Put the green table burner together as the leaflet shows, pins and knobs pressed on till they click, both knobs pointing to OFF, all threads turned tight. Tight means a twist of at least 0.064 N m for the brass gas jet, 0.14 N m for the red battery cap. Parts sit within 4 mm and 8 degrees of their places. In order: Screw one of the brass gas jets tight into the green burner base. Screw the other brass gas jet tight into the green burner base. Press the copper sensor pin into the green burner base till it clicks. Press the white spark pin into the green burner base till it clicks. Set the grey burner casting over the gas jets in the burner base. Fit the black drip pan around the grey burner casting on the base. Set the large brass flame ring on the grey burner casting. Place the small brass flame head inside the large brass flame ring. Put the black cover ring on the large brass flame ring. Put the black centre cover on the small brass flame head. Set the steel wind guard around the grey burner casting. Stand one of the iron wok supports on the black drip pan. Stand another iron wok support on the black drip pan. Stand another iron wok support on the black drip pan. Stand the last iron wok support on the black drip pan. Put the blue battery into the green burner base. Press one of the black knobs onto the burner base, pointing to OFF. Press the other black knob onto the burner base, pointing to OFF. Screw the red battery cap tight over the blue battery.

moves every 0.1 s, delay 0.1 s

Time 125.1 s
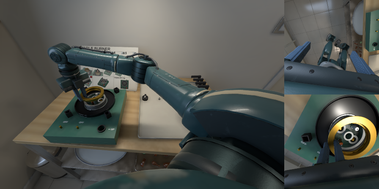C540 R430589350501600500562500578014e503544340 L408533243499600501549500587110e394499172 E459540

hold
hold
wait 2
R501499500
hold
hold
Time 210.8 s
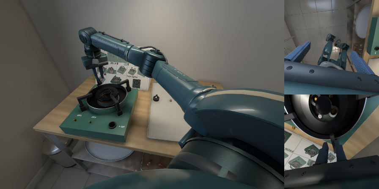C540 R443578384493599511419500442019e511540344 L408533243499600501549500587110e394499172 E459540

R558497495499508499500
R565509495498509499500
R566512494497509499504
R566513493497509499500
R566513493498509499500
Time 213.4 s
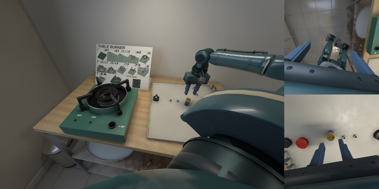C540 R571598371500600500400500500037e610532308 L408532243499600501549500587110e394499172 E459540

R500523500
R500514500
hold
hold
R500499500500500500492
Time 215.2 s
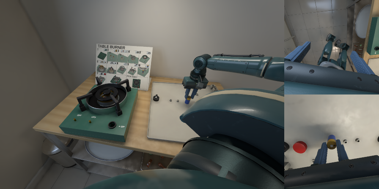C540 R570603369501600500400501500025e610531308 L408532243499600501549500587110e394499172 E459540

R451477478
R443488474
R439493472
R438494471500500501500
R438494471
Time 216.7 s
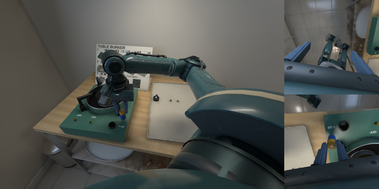C540 R478588326501600500400501500025e550549349 L408532243499600501549500587110e394499172 E459540

R477507489e474498499
R490508496
hold
hold
hold
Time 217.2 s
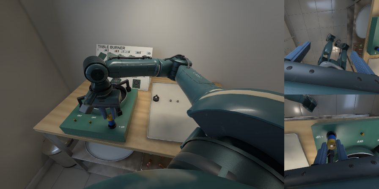C540 R469590322500600500400500499025e537548350 L408533243499600501549500587110e394499172 E459540

R501505498
R500510497
R500514498
R500515500
R500516500
R500516500
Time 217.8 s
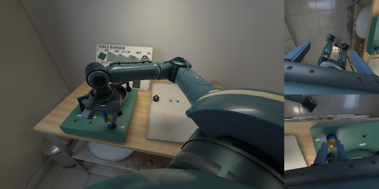C540 R469595321500600500400500499025e537550350 L408533243499600501549500587110e394499172 E459540

R500515500
R500513501
R500508500
hold
hold
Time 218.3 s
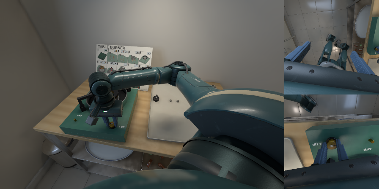C540 R469602321500600500400500499025e538553349 L408533243499600501549500587110e394499172 E459540

R500501500500500500510
R500501500500500500509
hold
hold
R501495499
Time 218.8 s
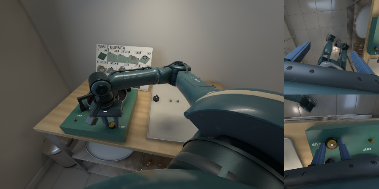C540 R469602322500600500400500499033e538553349 L408533243499600501549500587110e394499172 E459540

R501484499
R500469500
R500457500
R504452504500501500500e501474503
R511453512500502500500e511466503
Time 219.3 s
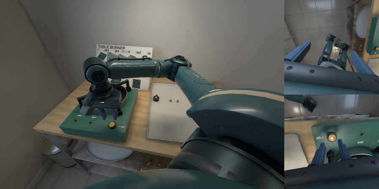C540 R469588321500600500400500499034e537548350 L408533243499600501549500587110e394499172 E459540

R523467524500503500497e528474500
R535490537500505500500e546492498
R543509545500506499496e556506495
R545515548500506499500e556506490
R545516548500506500500
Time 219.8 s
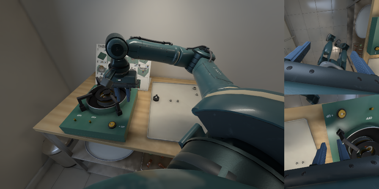C540 R485579339500600501400500507029e554540349 L408533243499600501549500587110e394499172 E459540

R545516548500506500500
R545515549500506500496
R545515548500506500500
R545516548500506500500
R545516548501506499500
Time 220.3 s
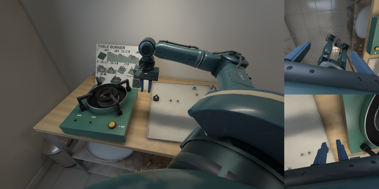C540 R509587364499600500402500518025e578542341 L408532243499600501549500587110e394499172 E459540

R539521542501505499500
R529529531501504500500
R517533519500503500497
R507530508
R501521502
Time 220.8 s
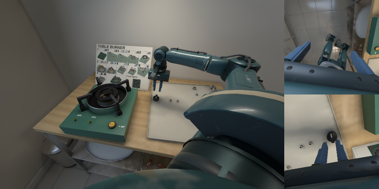C540 R525601381500600500403500526022e585544337 L408532243499600501549500587110e394499172 E459540

R499509500
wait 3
R500500500
hold
hold
R500511501
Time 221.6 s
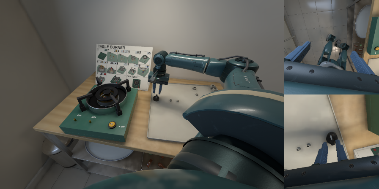C540 R525605381500600500403500526022e585545337 L408532243499600501549500587110e394499172 E459540

R501522503500501500500
R501525503
R501521502e499499501
R500512501e498500501
hold
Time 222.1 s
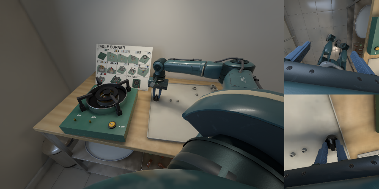C540 R526615382500600500404500527022e584546337 L408532243499600501549500587110e394499172 E459540

hold
R500500500501500500478
hold
hold
hold
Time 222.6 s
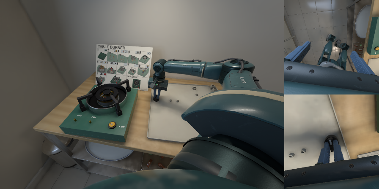C540 R525615382500600501404500527011e584546337 L408533243499600501549500587110e394499172 E459540

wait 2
R500489500
R499477497500502500500
R494465488499509500500
R488462476499517500500
R480471460499527500500
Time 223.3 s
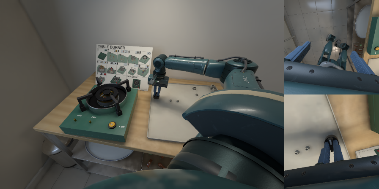C540 R525609381500600501404500529011e585545337 L408533243499600501549500587110e394499172 E459540

R473485448499535500500
R470493442499540500500
R470495441499542501500e490499507
R469495442499541501500
R468495444499541501500
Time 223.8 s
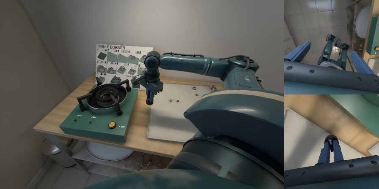C540 R512598357500600501436500577011e584544337 L408533243499600501549500587110e394499172 E459540

R464496449499542500500
R460495455499543500500
R453494462499545501500
R446494470499547501500e433502517
R439494480499548501500
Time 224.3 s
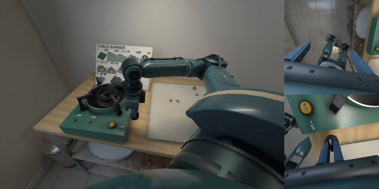C540 R491594329500600501515499599011e563546347 L408532243499600501549500587110e394499172 E459540

R436493490499547501500
R435493499500545501500
R434494505500543501500
R434494507500542501500
R434494508500542501500
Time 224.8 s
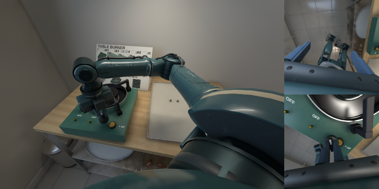C540 R457591324501600500583499555011e527546349 L408533243499600501549500587110e394499172 E459540

R436496509500541501500e447492480
R439499509500539501500
R455506507501528501500
R476515505501515501500
R492515504500506501500
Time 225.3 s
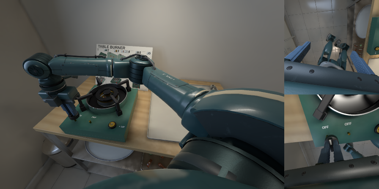C540 R426591327501600500600499491011e499544338 L408533243499600501549500587110e394499172 E459540

R498508502500502501500
R500502501
hold
hold
hold
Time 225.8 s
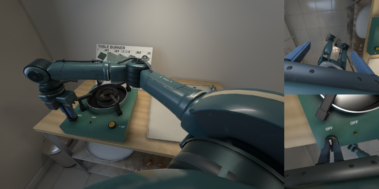C540 R424595328500600501599500486011e498546337 L408533243499600501549500587110e394499172 E459540

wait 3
R500504501
R500508502500499500500
R500509502
R500508501
R500508500
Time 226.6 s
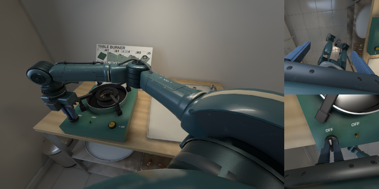C540 R424597328500600501599500486011e498547337 L408533243499600501549500587110e394499172 E459540

R500508500
R500505500
hold
hold
R500507500
R500511500
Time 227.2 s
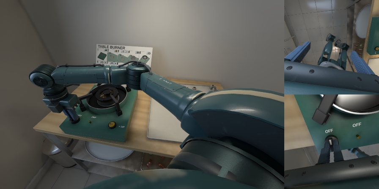C540 R424599329500600501599500486011e498548337 L408533243499600501549500587110e394499172 E459540

R500515500
R500518500
hold
hold
hold
R500514500
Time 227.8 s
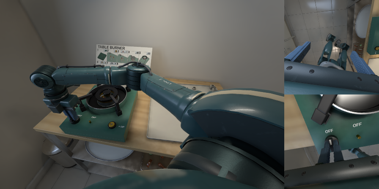C540 R423600329499600501599501486011e497549337 L408533243499600501549500587110e393499173 E459540

R500509500
R500504500
R500500500
hold
R500499500
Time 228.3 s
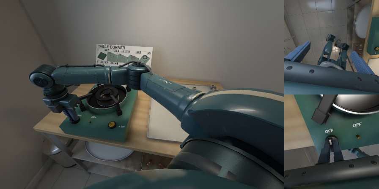C540 R424600328500600501599500486011e498549337 L408533243499600501549500587110e394499172 E459540

hold
hold
R500499500500500500510
R500499500500500500507
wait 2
R500495500
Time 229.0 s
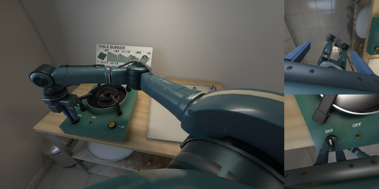C540 R424599328500600501599500486018e498549337 L408533243499600501549500587110e394499172 E459540

R500484500
R500470500e499481501
R500458499
R508453501500498500500
R521456504500495500500
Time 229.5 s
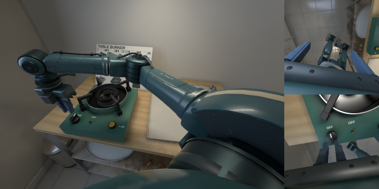C540 R424585328500600501599500487018e498542337 L408533243499600501549500587110e394499172 E459540

R538469509500491500500e532480518
R553488512500487499500e550487524
R562502513500485499500e559498524
R566508513499484499500
R566510514499484499500
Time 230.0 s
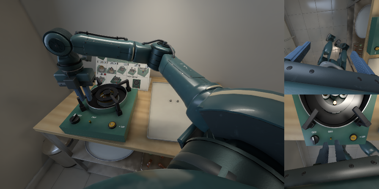C540 R448575334500600501600500507018e517534346 L408533243499600501549500587110e394499172 E459540

R566508514500484499500
R566508514500484499500
R566509514500484499500
R566509514500484499500
R567509513500483499500
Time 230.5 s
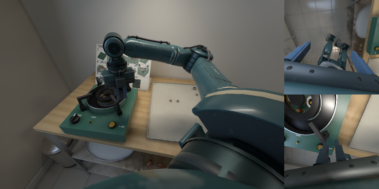C540 R483579341500600501593500536018e552539350 L408533243499600501549500587110e394499172 E459540

R566508513499483499503
R566508514499484499500
R566508514500484500500
R565508514500484500500
R565508514500484499500
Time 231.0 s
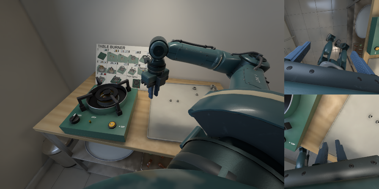C540 R518583348499600500579500562021e588540335 L408533243499600501549500587110e394499172 E459540

R565507514500484499500
R565507514500484499500e536496453
R565507513500484499500e530499454
R565507514501484499500e523500458
R565507514501483500500
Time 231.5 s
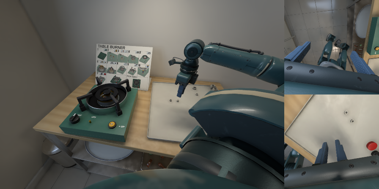C540 R553587355500600500558500582021e609538310 L408532243499600501549500587110e394499172 E459540

R565508514500483500500
R565508513500484499500
R565507514501484499500
R565507514501483499500e504502486
R565507514500483499500
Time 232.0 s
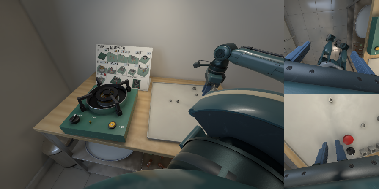C540 R588591362499600500531500595021e616536293 L408533243499600501549500587110e394499172 E459540

R564507514500484499500
R558512513501485499503
R546522511501488499500
R530528508500492499500
R513527505
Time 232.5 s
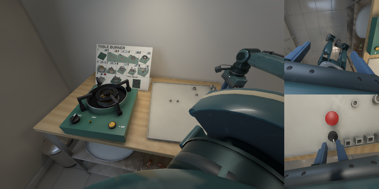C540 R618599368500600500507500600024e616537293 L408533243499600501549500587110e394499172 E459540

R502519503
R499509501501499500500
hold
hold
hold
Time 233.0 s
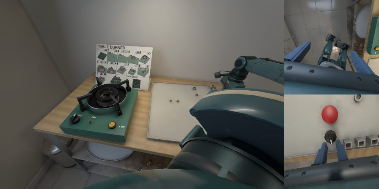C540 R619605369500600500504500600024e616538295 L408533243499600501549500587110e394499172 E459540

hold
R498510499500502500500
R497521498e500505502
R497524499499502500500e500507503
R499520500
R500511500
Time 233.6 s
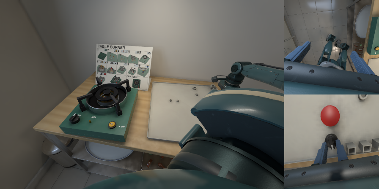C540 R618613368500600499507501600024e616540295 L408532243499600501549500587110e394499172 E459540

R500504500
hold
R499500500500500500476
hold
hold
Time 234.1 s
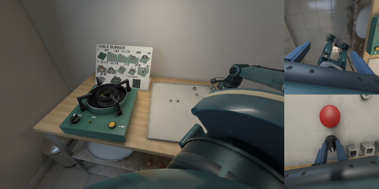C540 R618615368500600499507501600018e615540296 L408533243499600501549500587110e394499172 E459540

hold
hold
hold
R501488500
R498475498500499500500
R487466492500496500500
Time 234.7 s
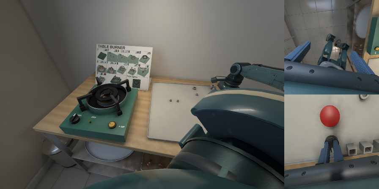C540 R618613368500600499507501600011e615540296 L408533243499600501549500587110e394499172 E459540

R473464484500493500500
R458474476500489500500
R446487470500486500500e504497479
R440495467500484500500e503499482
R439497466500484500500e502499487
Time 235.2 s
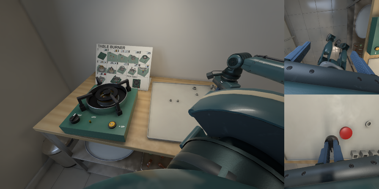C540 R599598357501600500489500599011e618536286 L408532243499600501549500587110e394499172 E459540

R439497466500484501500e501499493
R439498467499484501500e500500502
R438498468499484501500e499502511
R437497470499484501500e496504523
R436497472500484501500e493504534
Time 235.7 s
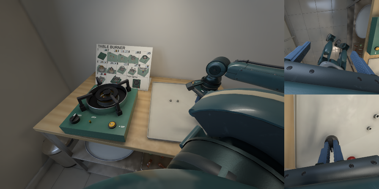C540 R567597340501600501460500592011e618536284 L408533243499600501549500587110e394499172 E459540

R435497475500484500500e486503549
R433497479499484500500e478504564
R445498485499486501500e474506557
R470499494
R491500498499498501500
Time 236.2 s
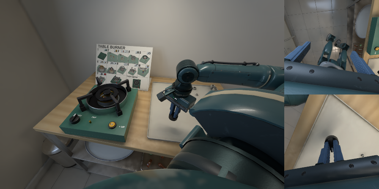C540 R536595329501600501437500578011e610538310 L408533243499600501549500587110e394499172 E459540

hold
hold
R491497502500498500500
R480493504500495500500
R466488507500491500500
